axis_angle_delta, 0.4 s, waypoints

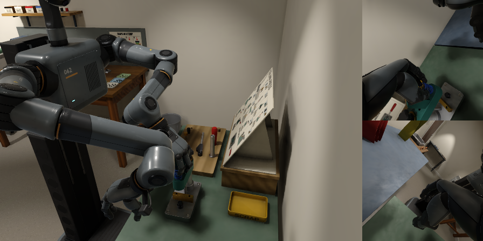R 499 -339 171, -9 12 -99, -98 -18 7, 56, tips 17 10 123, 27 83 125, 6 83 125, -13 40 67. L 572 -140 199, 5 14 -99, -97 26 -1, 19, tips 17 -28 123, 25 -62 125, 6 -63 124, -14 -42 57. Base. Camera 865 -737 742, -36 80 -48, 92 39 -4

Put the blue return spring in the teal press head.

right position: 0.0 0.0 0.0; gripper: 5.6; thumb: 0.0 0.0 0.0; index: 0.0 0.0 0.0; middle: 0.0 0.1 0.0; ring: 0.0 0.0 0.0
left position: 0.0 0.1 -0.2; gripper: 2.5; thumb: 0.0 0.3 0.0; index: 0.0 -0.4 0.0; middle: 0.0 -0.4 0.0; ring: 0.0 0.1 0.1
base: 0.0 0.0 0.0
